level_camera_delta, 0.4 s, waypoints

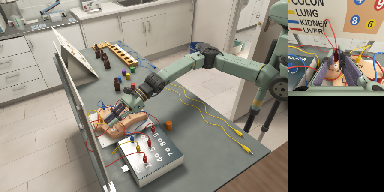R -169 523 532, -76 34 -56, -60 -3 80, 13. Base. Camera 611, -4 60 80, 100 7 0

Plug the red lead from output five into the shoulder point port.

R500503501500500500498 B500500500
